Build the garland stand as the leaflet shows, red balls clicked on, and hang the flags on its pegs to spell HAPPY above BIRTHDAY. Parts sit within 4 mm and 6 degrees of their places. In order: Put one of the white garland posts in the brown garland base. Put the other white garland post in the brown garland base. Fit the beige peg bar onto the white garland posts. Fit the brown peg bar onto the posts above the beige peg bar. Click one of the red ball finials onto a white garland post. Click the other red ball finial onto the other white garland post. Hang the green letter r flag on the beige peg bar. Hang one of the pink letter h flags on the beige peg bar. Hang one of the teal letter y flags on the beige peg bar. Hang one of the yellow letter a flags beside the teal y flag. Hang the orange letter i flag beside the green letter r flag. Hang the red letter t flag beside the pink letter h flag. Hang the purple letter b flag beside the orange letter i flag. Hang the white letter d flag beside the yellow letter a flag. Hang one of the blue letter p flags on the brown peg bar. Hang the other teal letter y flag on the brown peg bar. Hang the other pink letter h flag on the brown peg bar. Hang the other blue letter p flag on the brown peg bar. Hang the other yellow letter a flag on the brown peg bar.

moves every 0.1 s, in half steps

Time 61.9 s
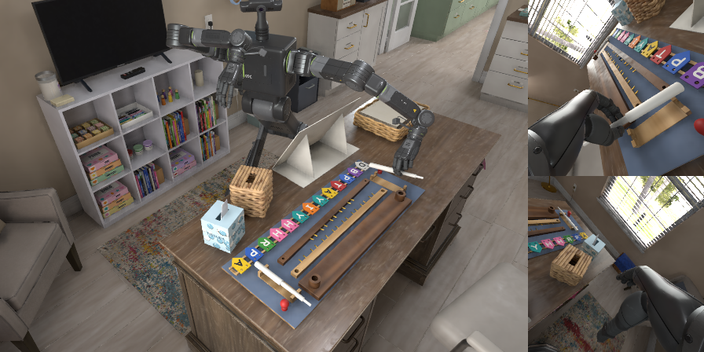C537 R471668595500600501458500409096t515488623i521606624m504606625r487607622l472604602e411628654 L638731556509598483573505568010t515464624i523439625m506440625r490459558l479459553e592652604

L499466483468508481500r500499498l500499498
L499470483469508480500
L498472482469508480500r499499499l500499498
L498472482467508480500
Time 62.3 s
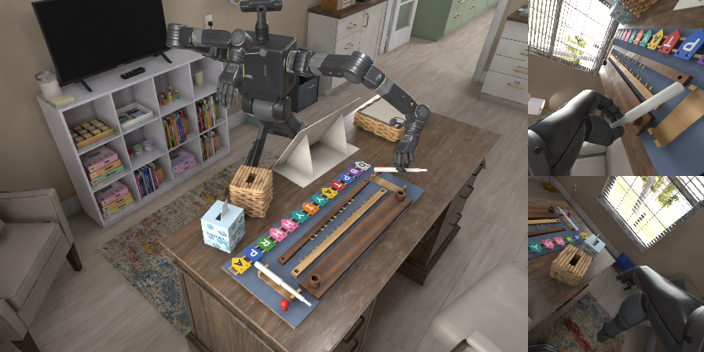C537 R471669594500600501458500409096t515488623i521606624m504606625r487607622l472604602e411628654 L638725551521589460578510562010t515464624i523439625m506440625r490458557l478458551e589643604

L498472482467508480500
L499472483468508481500
L499472483468508481500
L499472483467508480500
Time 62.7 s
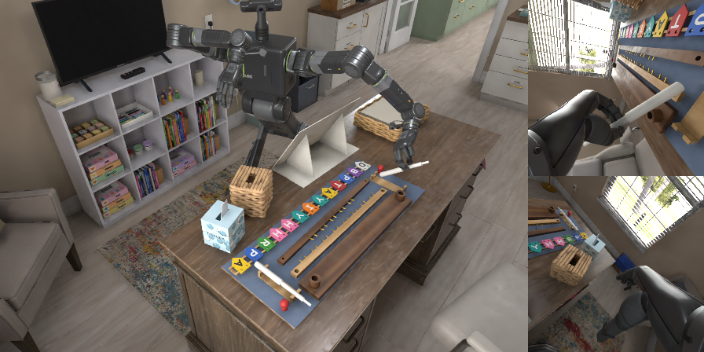C537 R471668595500600501458500409096t515488623i521606624m504606625r487607622l472604602e411628654 L639719547528576442582512556010t515464624i523439625m506440625r490458557l478458551e590639606

L499472480467508480500
L499472480467508480500
L501474482468508481500
L501474482468508481500
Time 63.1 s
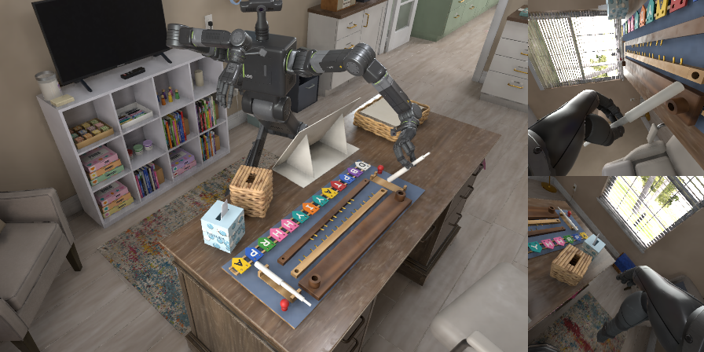C537 R471668595500600501458500409096t515488623i521606624m504606625r487607622l472604602e411628654 L639711541534552422587513547010t515464624i523439625m506440625r490458557l478458551e592637608

L499474480467508480500
L499476480468508481500
L501480482471508481500
L501494484474508484500
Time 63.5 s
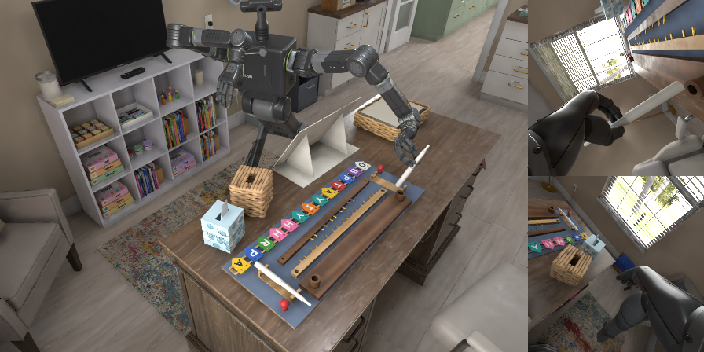C537 R471668595500600501458500409096t515488623i521606624m504606625r487607622l472604602e411628654 L640706536535529411591510539010t515464624i523439625m506440625r490458557l478458551e595639610

L500508489478506488500
L500520494487502493500
L500522500
L499514501
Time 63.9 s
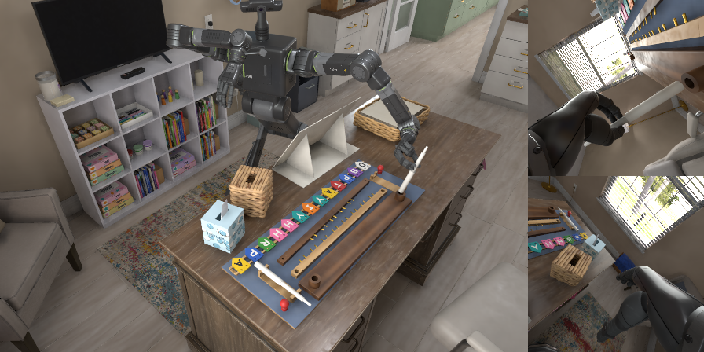C537 R471668594500600501458500409096t515488623i521606624m504606625r487607622l472604602e411628654 L640709535535520408592510537010t515464624i523439625m506440625r490458557l478458551e599644611

hold
L499500501
hold
Lt501490497m500506497r500499499l501501501
hold
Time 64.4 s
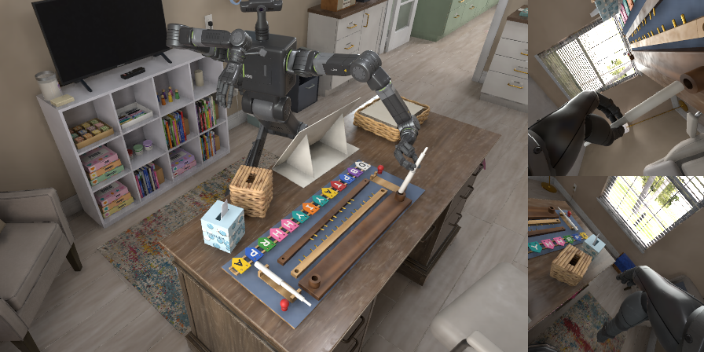C537 R471668595500600501458500409096t515488623i521606624m504606625r487607622l472604602e411628654 L640709535535520408592510537010t515464624i523439625m506440625r490458556l478458551e599645611

hold
Ll501501501
hold
Ll501501501
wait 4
L499502501503502500500
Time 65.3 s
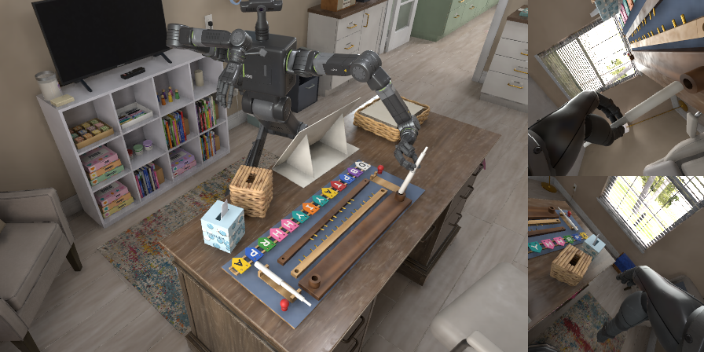C537 R471668595500600501458500409096t515488623i521606624m504606625r487607622l472604602e411628654 L640709535534521408592510537010t516464624i523439625m507440625r490457556l479460552e599645611

L501504501508502500500
L504506501508502500500
L501506501
L500508503501500501500
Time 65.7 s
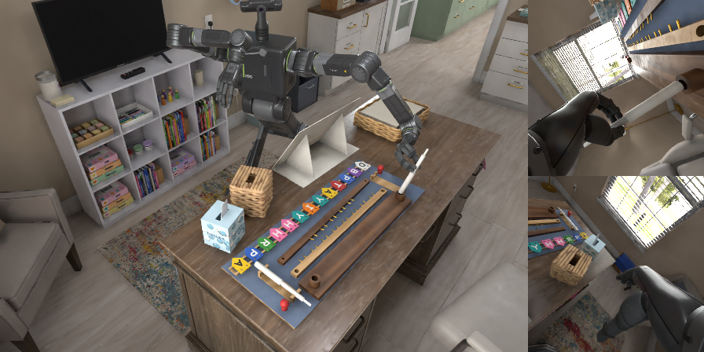C537 R471668595500600501458500409096t515488623i521606624m504606625r487607622l472604602e411628654 L641710535533525409593508536010t516464624i523439625m507440625r490457556l479460552e599645611

L499508501
L500508500
L503504497
L504502498
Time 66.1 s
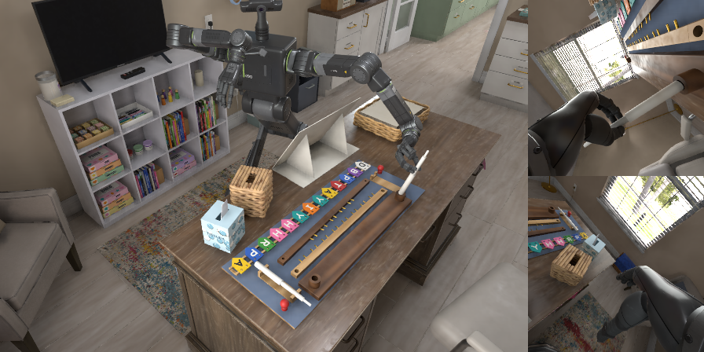C537 R471668595500600501458500409096t515488623i521606624m504606625r487607622l472604602e411628654 L641712534533525409593508536010t516464624i523439625m507440625r490457556l479460552e600647611

L503502500499500499500
L499502501497500497500
L495502506494500495500
L492502509494500492500
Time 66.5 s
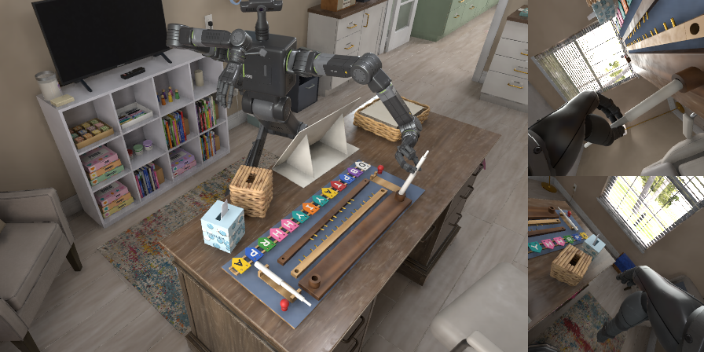C537 R471668595500600501458500409096t515488623i521606624m504606625r487607622l472604602e411628654 L641712534534523409593507536010t516464624i523439625m507440625r490457556l479460552e600647611

L491502510494500492500
L489502509493500493500
L489502509493500493500
L491502510493500493500
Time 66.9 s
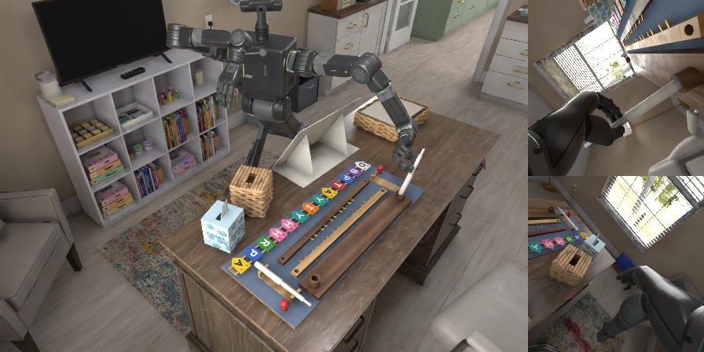C537 R471668595500600501458500409096t515488623i521606624m504606625r487607622l472604602e411628654 L639712536535515408593503536010t516464624i523439625m507440625r490457556l479460552e600647611

L491502510493500493500
L491506510494500495500
L491506510495500493500
L491506510495500493500
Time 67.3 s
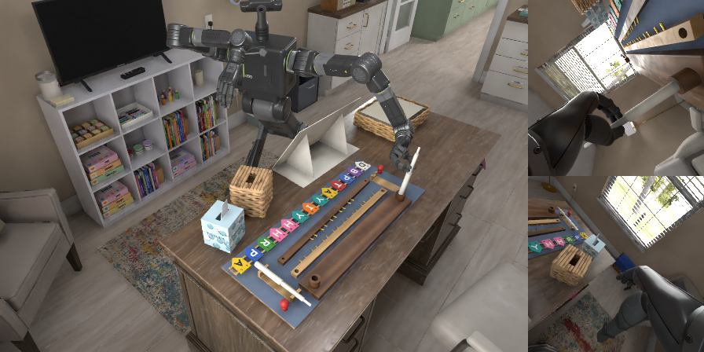C537 R471668595500600501458500409096t515488623i521606624m504606625r487607622l472604602e411628654 L637713538536510407593500536010t516464624i523439625m507440625r490457556l479460552e600647611

L490506507494500495500
L492508509496500496500
L493510507497500497500
L495512506497500497500
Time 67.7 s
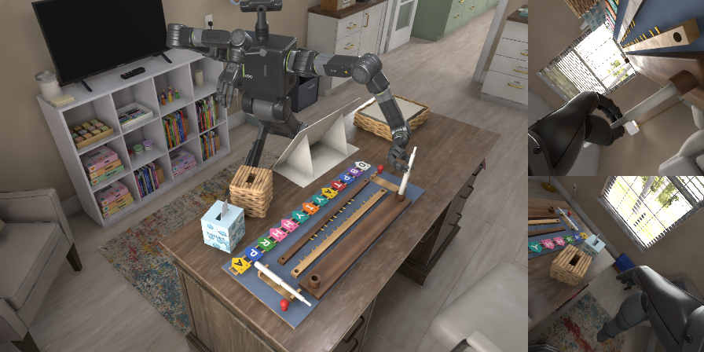C537 R471668595500600501458500409096t515488623i521606624m504606625r487607622l472604602e411628654 L636714539536506407593499536010t516464624i523439625m507440625r490457556l479460552e600647611

L496512504497500497500
L496512504
L496512504499502499500
L497512503
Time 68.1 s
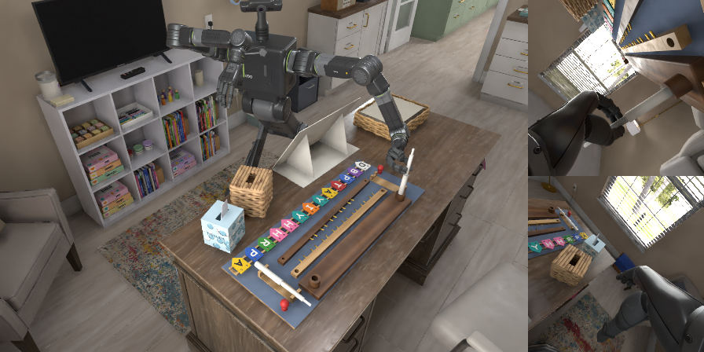C537 R471668595500600501458500409096t515488623i521606624m504606625r487607622l472604602e411628654 L636717540536504407593498536010t516464624i523439625m507440625r490457556l479460552e602649612

L497512503497500497500
L496512502
L496512504
L497506503
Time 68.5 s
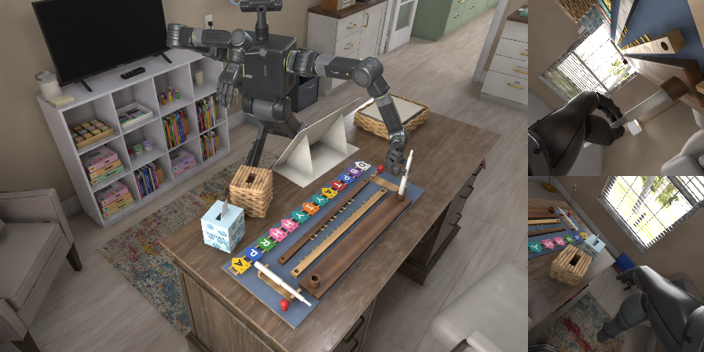C537 R471668595500600501458500409096t515488623i521606624m504606625r487607622l472604602e411628654 L635719540536503407593498536010t515464624i523439625m507440625r490457556l479460552e603651612

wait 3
Lt500494498i500503499m500503498l500501501
Lt500499500i500501500m500501500l500500501
Lt500501500i500499500m500499500l500499500
Lt500501500i500498500m500498500l500499500
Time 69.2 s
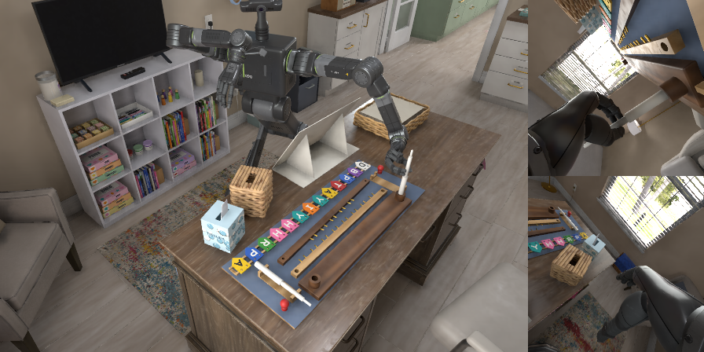C537 R471668595500600501458500409096t515488623i521606624m504606625r487607622l472604602e411628654 L635719540536503407593498536012t515466625i524438625m507439625r490457556l478460552e603651612

Lt500502500i500498500m500498500
L499500501499500499500t500502500i500497500m500497500
Lt500507500i500494500m500494500r500502502l501500502
Li500496500m500496500r500502504
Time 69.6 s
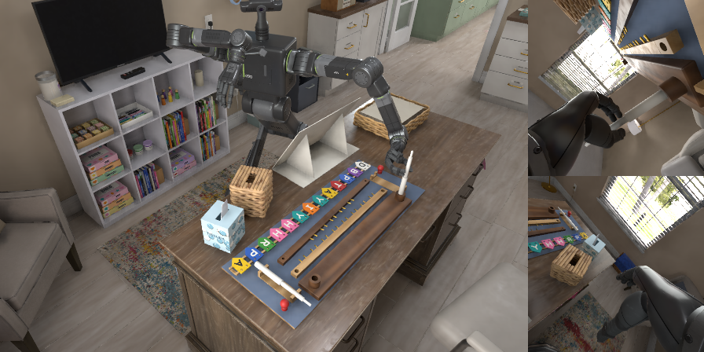C537 R471668595500600501458500409096t515488623i521606624m504606625r487607622l472604602e411628654 L635719540536503407593497536019t515469625i524435625m507435625r490457557l478460553e603652612

Lr500502507l501501505
hold
L496500507r500500502l500500503
L488498525r500500502l500500502
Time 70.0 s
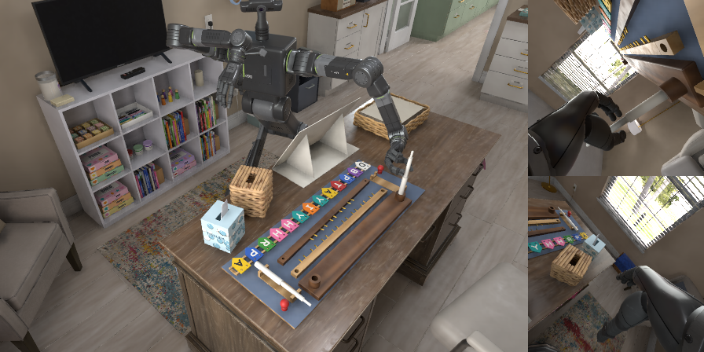C537 R471668595500600501458500409096t515488623i521606624m504606625r487607622l472604602e411628654 L635719541536503407593497536025t515473625i524433625m507433625r490459563l478461558e603651612

L478498545503500503500r500500502l500500502
L467498562513496509500
L466502558523494516500r500500502
L471508528535490524500
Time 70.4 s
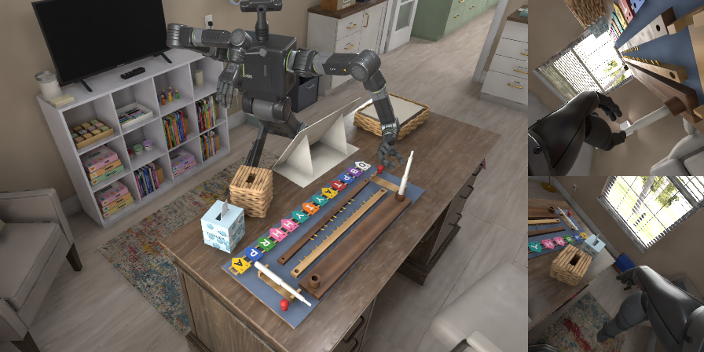C537 R471668595500600501458500409096t515488623i521606624m504606625r487607622l472604602e411628654 L629719552538517409592501539026t515473625i524433625m507433625r490459565l478461559e598644611

L479518499545488531500
L482522487548486533500
L484522485549486532500
L484520482549486532500
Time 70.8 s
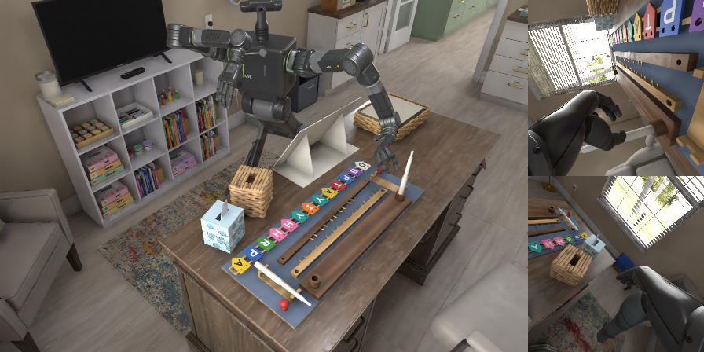C537 R471668594500600501458500409096t515488623i521606624m504606625r487607622l472604602e411628654 L625725550538555426587506549026t515473625i524433625m507433625r490460566l478461560e589637607

L484520482548486533500
L484522482548486533500
L487522482548486533500
L488524481548486533500
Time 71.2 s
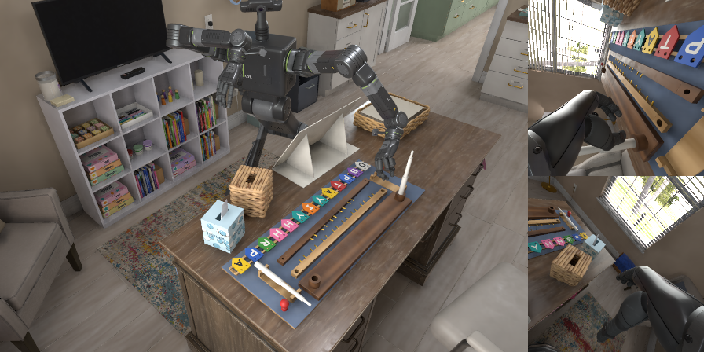C537 R471668595500600501458500409096t515488623i521606624m504606625r487607622l472604602e411628654 L622731547527585454580507560026t515473625i524433625m507433625r490460566l478461560e582637603

L488524481547486532500
L487524482547486532500
L488522483542486531500
L490520488536488525500
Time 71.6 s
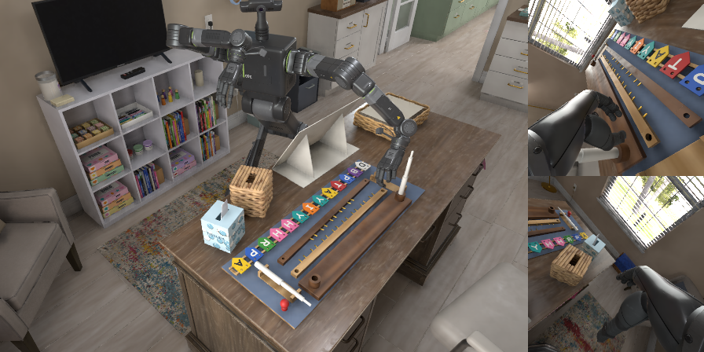C537 R471669594500600501458500409096t515488623i521606624m504606625r487607622l472604602e411628654 L619736544509599486573503568026t515473625i524433625m507433625r490460566l478461560e581647599

L494516492526490519500
L494512495519492515500
L494506497513496509500
L497502500
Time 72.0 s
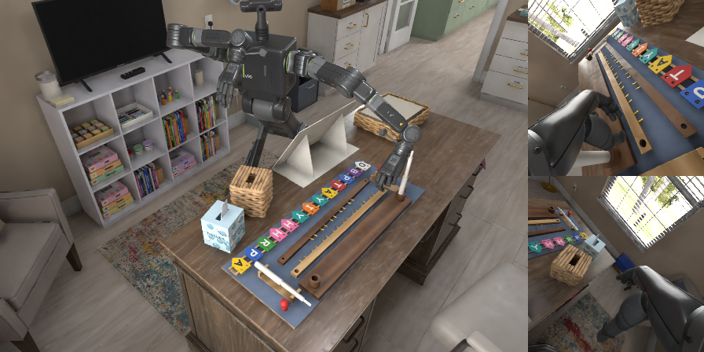C537 R471668594500600501458500409096t515488623i521606624m504606625r487607622l472604602e411628654 L618739543500600500570500571026t515473625i524433625m507433625r490460566l478461560e583655598

hold
hold
hold
B502499500
B508497500
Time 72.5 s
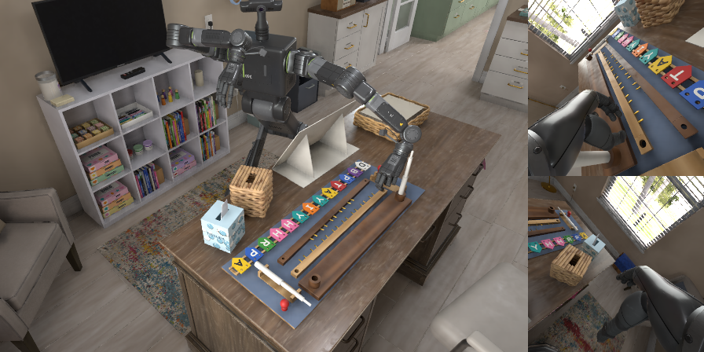C537 R471668594500600500458500409096t515488623i521606624m504606625r487607622l472604602e410628654 L618739543500600500570500572026t515473625i524433625m507433625r490460566l478461560e583656598

B515495500
B521493500
B527491499
B534489499
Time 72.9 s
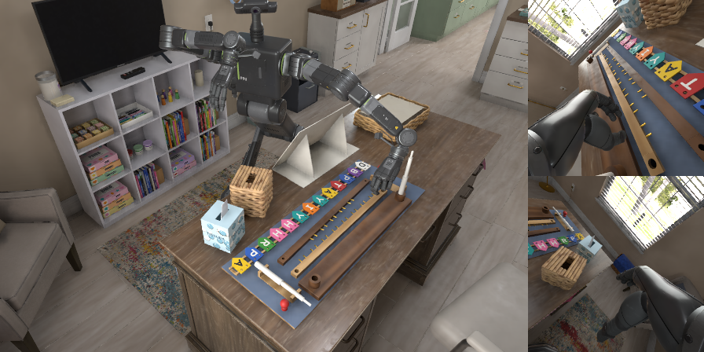C537 R463668587500600500458500409096t515488623i521606624m504606625r487607622l472604602e404628648 L610738535500600500570500571026t515473625i524433625m507433625r490460566l478461560e577655591

B539487499
B545484500
L497502500 B549483500
B554482499
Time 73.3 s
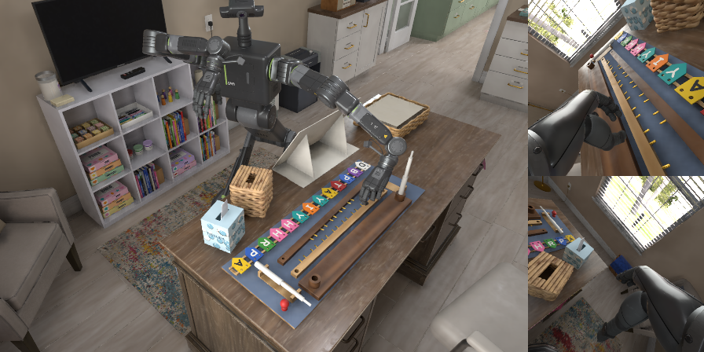C537 R449668572500600500458500409096t515488623i521606624m504606625r487607622l472604602e390628634 L596738520500600500570500571026t515473625i524433625m507433625r490460566l478461560e563656577

B557480499
B560479499
B563478499
B566478499
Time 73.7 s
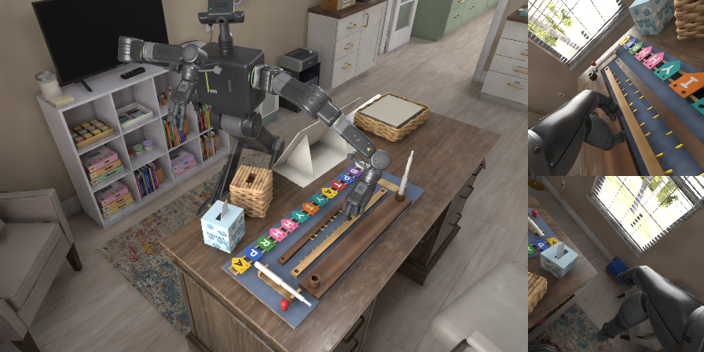C537 R429668552500600500457500410096t515488623i521606624m504606625r487607622l472604602e371628615 L576739500500600500570500571026t515473625i524433625m507433625r490460566l478461560e544656557

B566478499
B566477499
B566477499
B565478499
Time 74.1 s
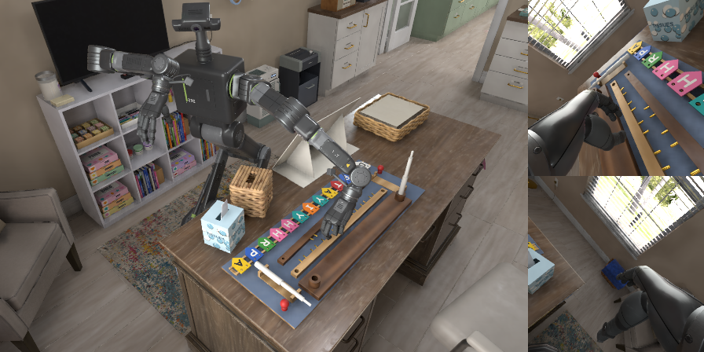C537 R408669531500600501457500410096t515488623i521606624m504606625r487607622l472604602e351628594 L555739478501600500571500571026t515473625i524433625m507433625r490460566l478461560e523656536

B565478499
B562478499
B559479499
B556481499
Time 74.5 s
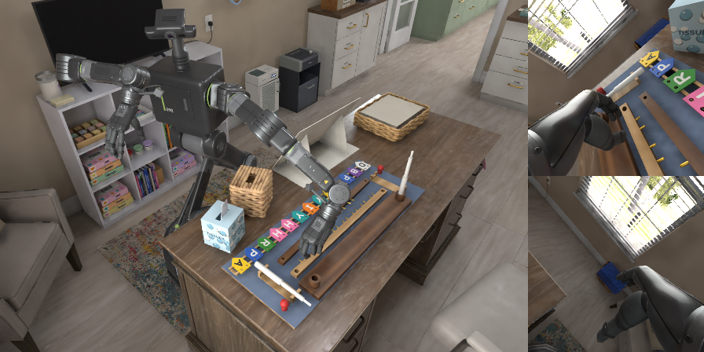C537 R388669511500600501457501410096t515488623i521606624m504606625r487607622l472604602e331628574 L535739458501600500571500571026t515473625i524433625m507433625r490460566l478461560e503656516

B552483499
B547484499
B542485500
B537487500
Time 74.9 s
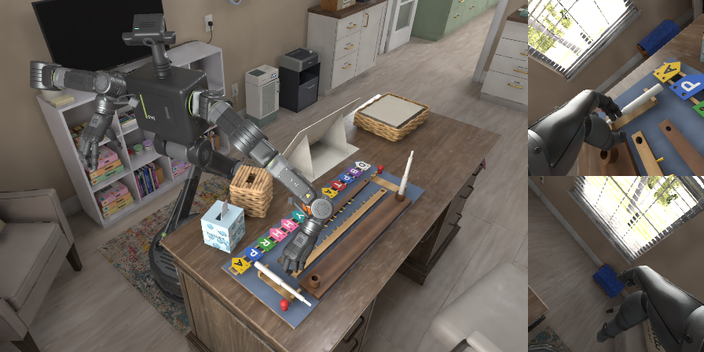C537 R374669496500600501457500410096t515488623i521606624m504606625r487607622l472604602e316628558 L520739443500600500571500571026t515473625i524433625m507433625r490460566l478461560e487656500

B531490500
B524492499
B519494499
B512496500
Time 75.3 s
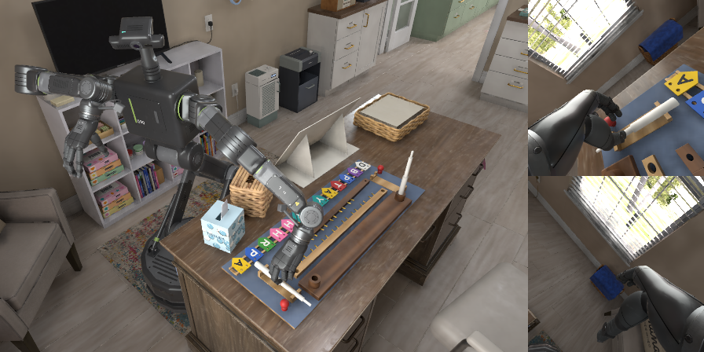C537 R366669489500600501456500410096t515488623i521606624m504606625r487607622l472604602e307628550 L512739435501600500571500570026t515473625i524433625m507433625r490460566l478461560e479656491

hold
hold
hold
hold
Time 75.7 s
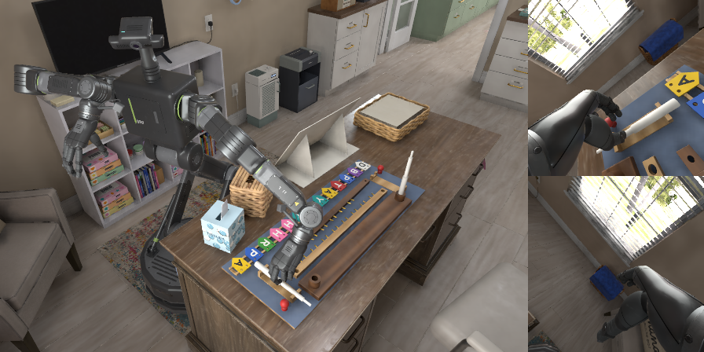C537 R366668489500600500457500410096t515488623i521606624m504606625r487607622l472604602e307628549 L513739435500600500571500571026t515473625i524433625m507433625r490460566l478461560e478656490

hold
hold
hold
hold
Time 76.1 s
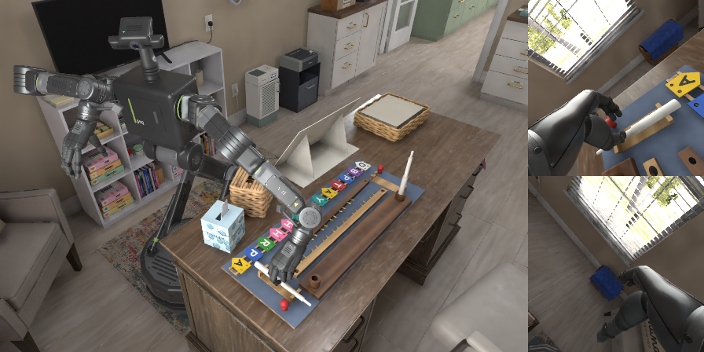C537 R366669488500600501456500410096t515488623i521606624m504606625r487607622l472604602e306628549 L512739435501600500571500570026t515473625i524433625m507433625r490460566l478461560e478656490

hold
L511500500500498500500
L520500496
L522500496500498500500
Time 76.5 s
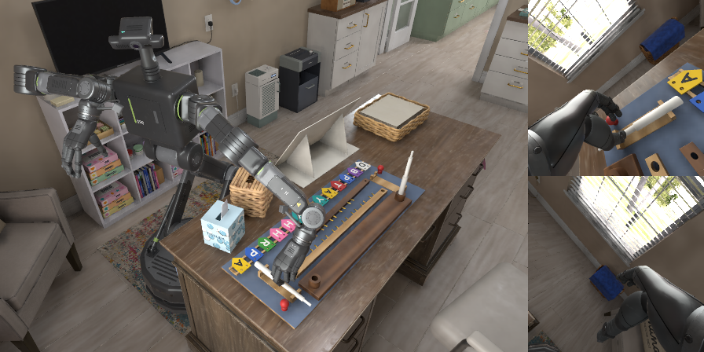C537 R366669489500600501457500410096t515488623i521606624m504606625r487607622l472604602e306628549 L515739434501600500570500571026t515473625i524433625m507433625r490460566l478461560e480658491

L517500499
L508498500499498501500
hold
hold
hold
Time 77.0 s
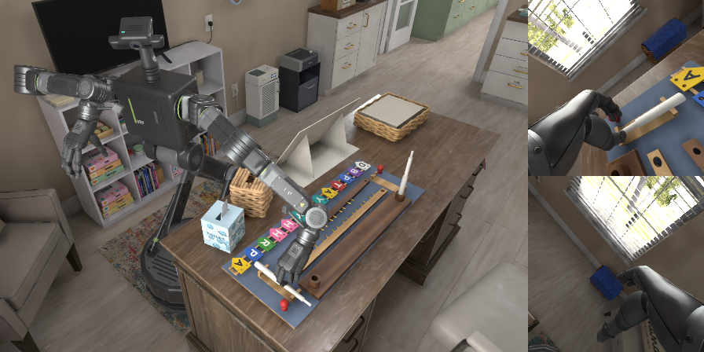C537 R366668489500600501457500410096t515488623i521606624m504606625r487607622l472604602e306628549 L517738434500600500569500572026t515473625i524433625m507433625r490460566l478461560e482659492

L499514501
L499528501e498530496
L500538503e496540496
L500540503e496540499
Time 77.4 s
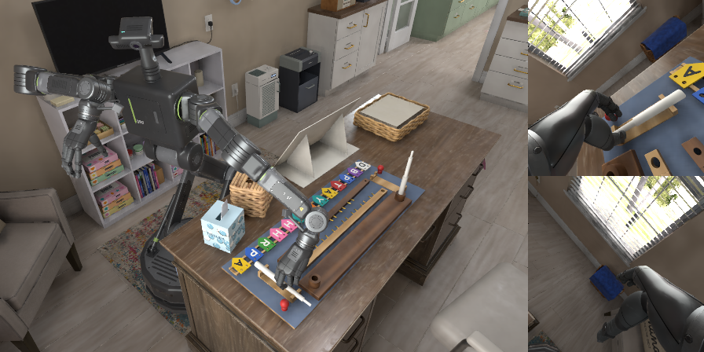C537 R366669489500600501457500410096t515488623i521606624m504606625r487607622l472604602e306628549 L517743434500600500569500572026t515473625i524433625m507433625r490460566l478461560e481665491

L497534503e501534499
L497530503500500500500e499530501
L499522501e500524503
L500518503e503518503
